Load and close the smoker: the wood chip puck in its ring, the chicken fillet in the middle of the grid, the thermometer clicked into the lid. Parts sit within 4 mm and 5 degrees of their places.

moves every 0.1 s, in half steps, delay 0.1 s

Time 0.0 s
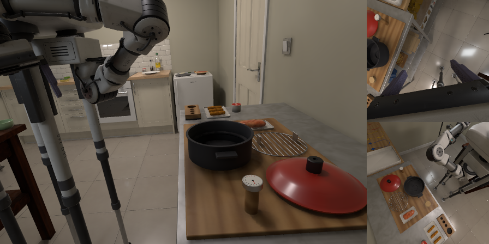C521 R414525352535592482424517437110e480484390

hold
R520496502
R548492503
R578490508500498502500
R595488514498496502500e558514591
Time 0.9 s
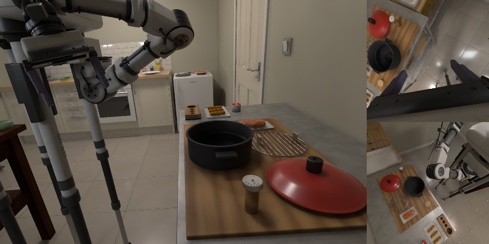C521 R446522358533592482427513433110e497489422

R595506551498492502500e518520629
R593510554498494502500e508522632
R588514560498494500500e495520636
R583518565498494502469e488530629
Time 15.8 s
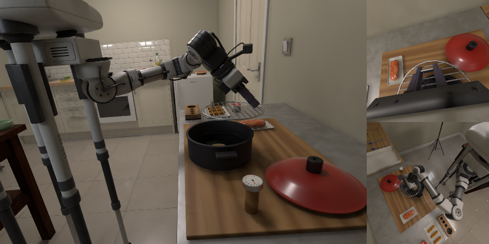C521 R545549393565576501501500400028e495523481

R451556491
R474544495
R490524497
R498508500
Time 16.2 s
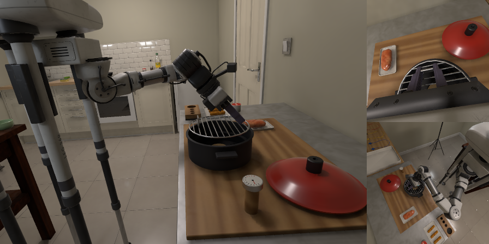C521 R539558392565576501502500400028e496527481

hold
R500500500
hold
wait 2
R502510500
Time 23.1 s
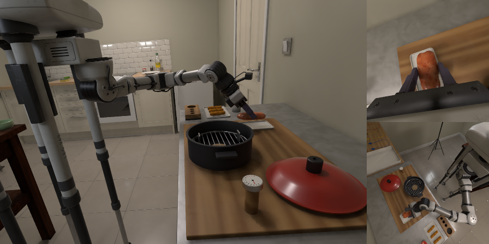C521 R564569438562578491485501401051e467539511

R472470461498536500500
R468474460498536500500
R466478458500538500500
R466480458500538500500
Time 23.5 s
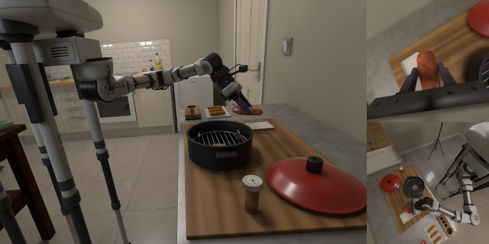C521 R557562430557578474458500409051e465538512

R466484458500536500500
R464486458500536500500
R465488456500538500500
R465488456500538500500
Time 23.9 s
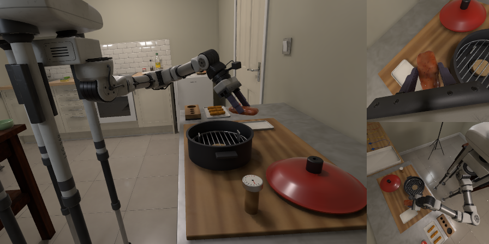C521 R550559422549578461437500422051e465538512

R463490456500536500500
R462492458500536500500
R462494458500536500500
R462494458500536502500
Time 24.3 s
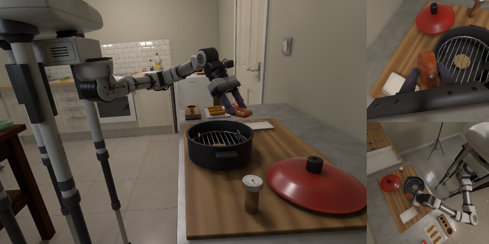C521 R541557411534578448416501446051e468540510

R462496458500538502500
R462498458500538500500e524518479
R460500457500536500500
R460504459500536500500
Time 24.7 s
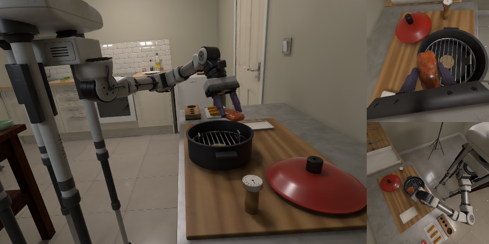C521 R534556403520578441405500468051e472542507

R460508459500536500500
R462512460500532500500
R469518466500522500500
R477520473500512500500
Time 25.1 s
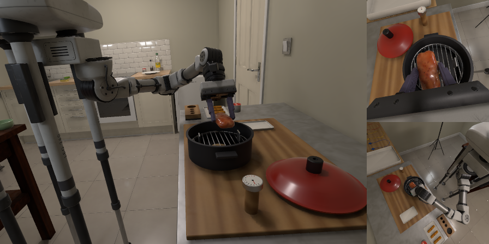C521 R525558394504578438400501494051e477544503

R485514486
R494506495500502502500
hold
hold
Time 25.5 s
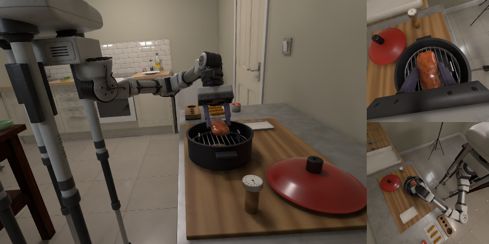C521 R522561391500578438400500500051e478546501

hold
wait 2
R498516500
R496534498
R496538498
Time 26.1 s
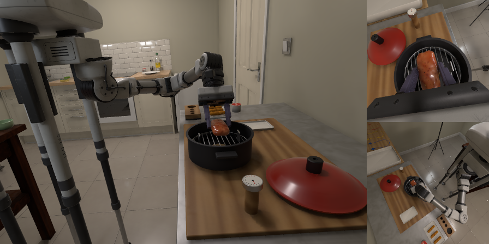C521 R522563391500578438400500500051e478547501

R498532500
R500524502
R500520502
R500512500
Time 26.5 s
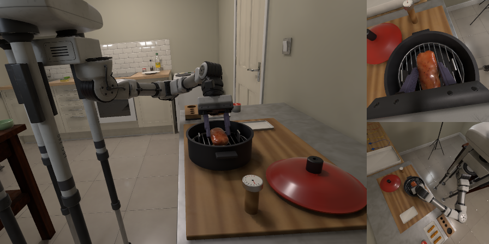C521 R521570390500578438400500500051e476551502

hold
hold
R500502500500500500515
hold
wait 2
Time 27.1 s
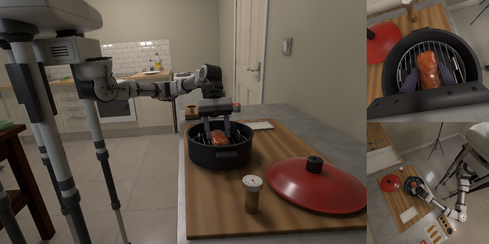C521 R521571390500578438400500500055e476552502

R500500500
hold
hold
hold
R502470496
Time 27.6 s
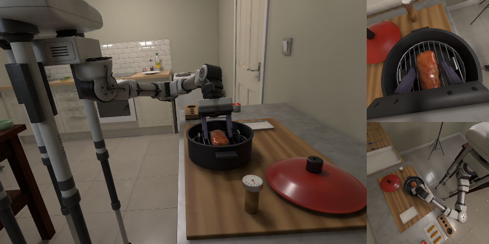C521 R521571390500578438400500500066e476552502

R509440491500496500500
R531432475498486498500
R555440456498476500500
R575460440498468500500
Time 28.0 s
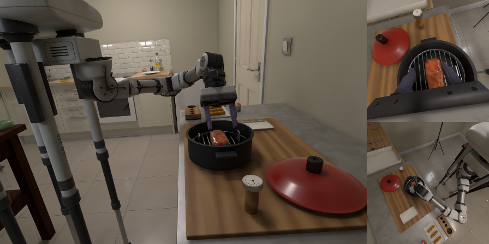C521 R526560387505578437400500493066e480545500

R586480431498464498493
R588496427498464498500
R588504427498464500500
R590510427498464498500
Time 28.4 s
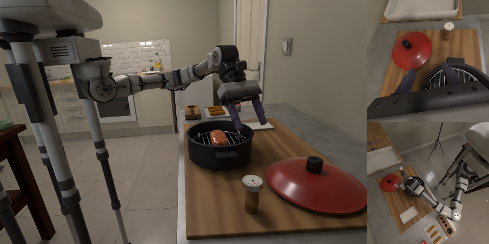C521 R546556369522578441407500464059e495534483

R588514429498462498500
R584518433498464498500
R579522438498468498500
R562522452498480498500
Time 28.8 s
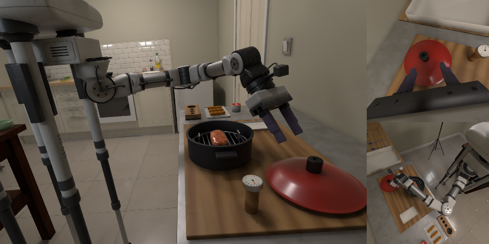C521 R564559354537577448419500442059e503531466

R540518468498490498500
R520510486
hold
hold
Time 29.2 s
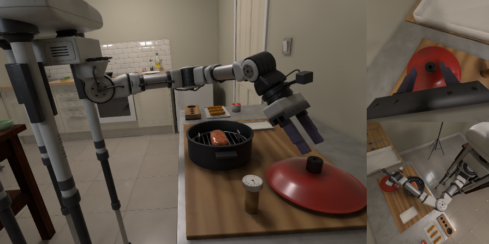C521 R570562350540576449421500438059e505531460

hold
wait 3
R503518492
R504534484
R504542482
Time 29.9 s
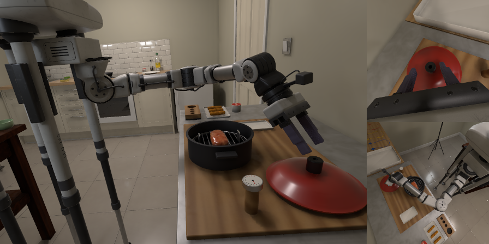C521 R570563350540576449421500438059e505532460

R505538487
R505530490
R504524496
hold
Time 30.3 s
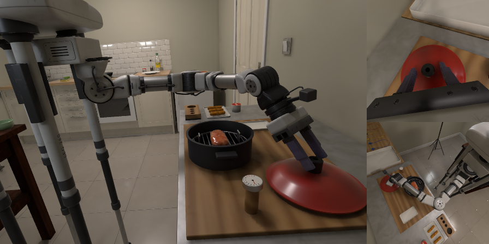C521 R571571347540576449421500438059e505536457

R500504500
hold
hold
R500500498500500500462
hold
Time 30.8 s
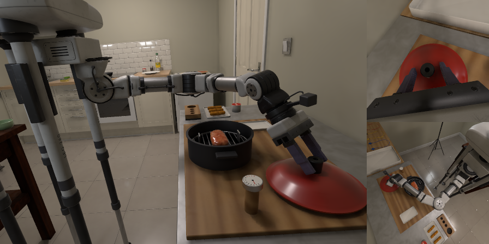C521 R571573346540576449421500438059e505537457

hold
hold
hold
hold
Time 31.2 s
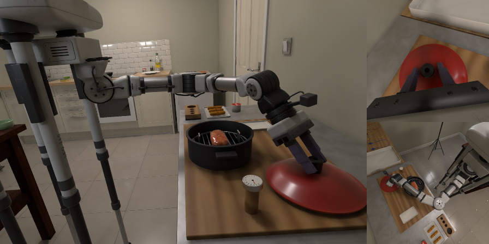C521 R571573346540576449421500438034e506537457

hold
hold
hold
hold
R500470502
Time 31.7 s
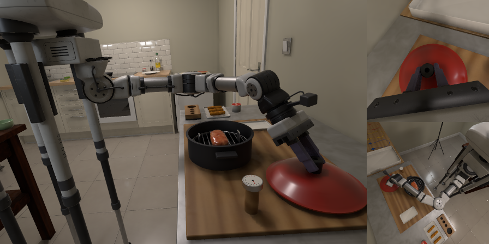C521 R571573346540576449421500438031e505537457

R496438504
R487410513500496498500
R473400523500494500500
R457408542500492500500
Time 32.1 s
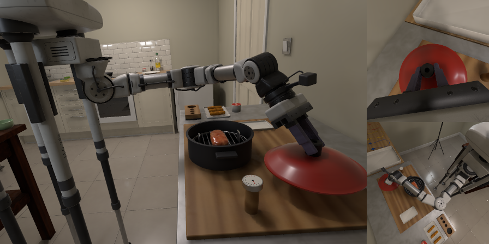C521 R568557349541576450423500436031e505528459

R440426554500492500500e479470560
R429450565498492500500e472484575
R422468570498492500500
R420484574500492500500
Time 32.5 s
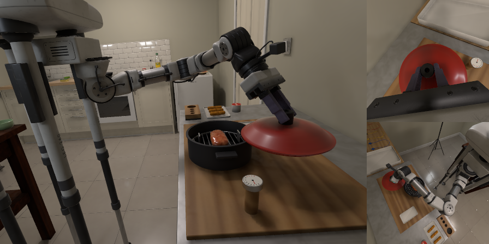C521 R556546360544576452427500432031e501523470

R417494575500492500500
R417502575500492500500
R417508575500492502500
R420512572500492502500
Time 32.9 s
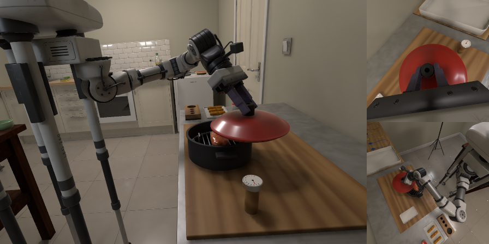C521 R536545379547576456431500427031e489522491

R426516566500492500500
R442516550
R462514534
R480508518
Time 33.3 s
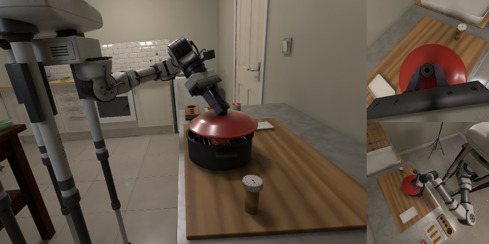C521 R524549390549576458434501425031e479525502

hold
hold
hold
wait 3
R500510500
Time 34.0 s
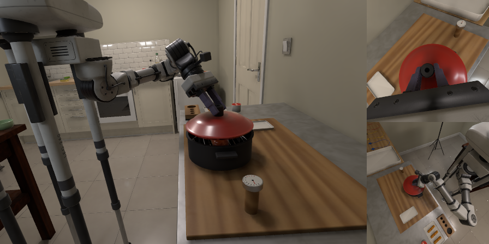C521 R523549391549576458434501425031e478525503

R500524500
R500526500
R500522500
R498512500
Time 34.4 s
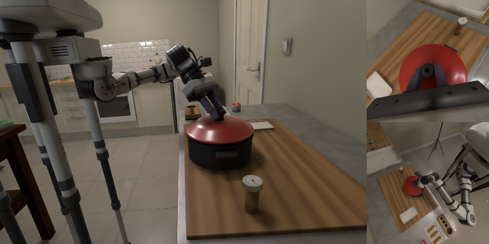C521 R523554390549576458434500425031e478528503

hold
R498500502500500500500
R500500500
R500502500502500500528
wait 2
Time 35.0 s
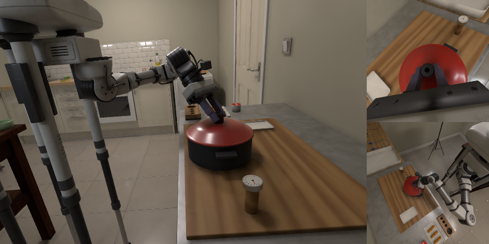C521 R523555390549576457434500425030e478529503

hold
hold
R500500500500500500500
hold
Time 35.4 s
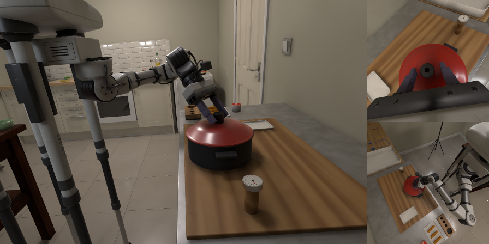C521 R523555390549576457434500425058e478529503

hold
R500470496
R501442488
R504440464
R507458436
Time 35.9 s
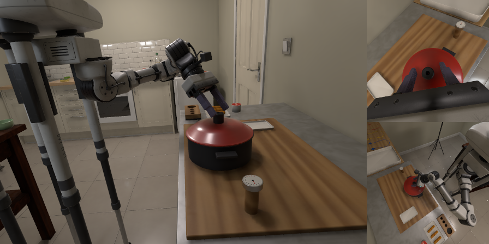C521 R523546387549576457434500425058e481523499

R510486413
R509512398502500502507
R508528392
R510534392
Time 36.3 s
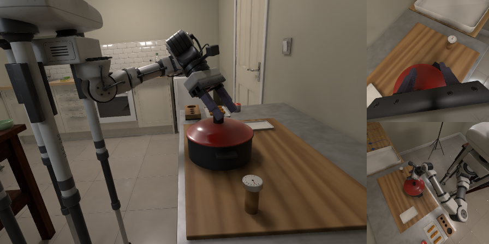C521 R525546369548577458434500425059e492518486

R509538396
R509540398500500500500
R509540400
R506538406500500500500
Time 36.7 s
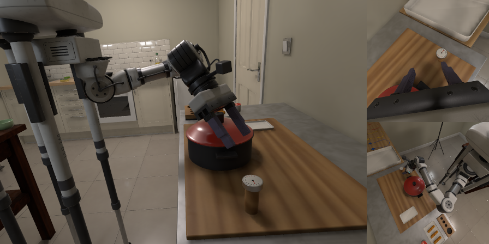C521 R527554346548578459434500425065e502517464

R506532428
R505522452
R503512476
hold
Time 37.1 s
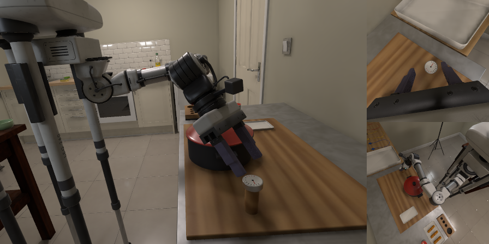C521 R528560332547578459434500425065e507520448

hold
hold
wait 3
R505524492
R510546485
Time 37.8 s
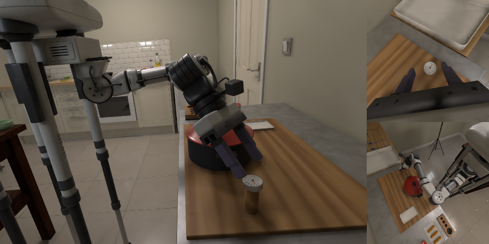C521 R528560332548578459434500425065e507520447

R510550485
R507538491
R502520496
hold
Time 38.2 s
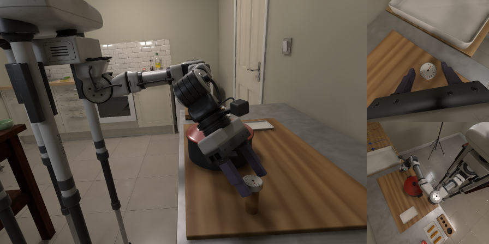C521 R530570329548578459434500425065e507526445

hold
hold
R500500500500500500462
hold
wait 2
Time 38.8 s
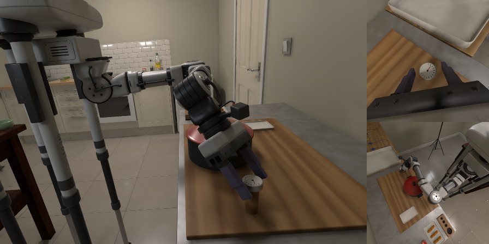C521 R530570329548578459434500425052e507526445

hold
hold
hold
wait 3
R500474500
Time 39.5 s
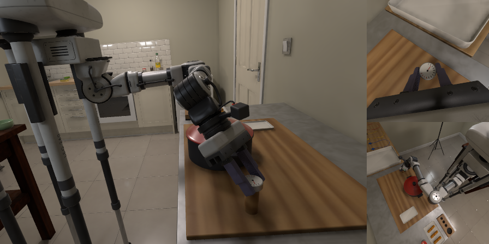C521 R530570329548578459434500425038e507526445

R500448500
R500432500
R500428502
R498428516
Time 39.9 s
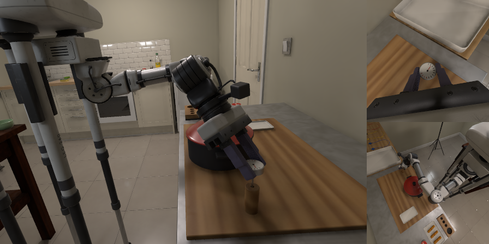C521 R530559329547578459434500425038e507521445

R498428536
R495436562
R491446582
R490454591
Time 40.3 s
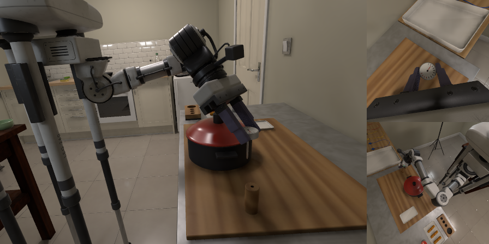C521 R529545339548577458434500425038e505514452

R490460595
R489466597
R489470599
R489476601
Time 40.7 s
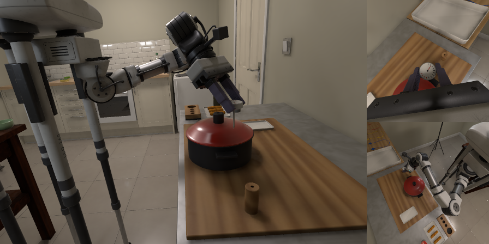C521 R526535363548577458434500425038e497512476

R489482603
R489490599
R490498591
R492506570
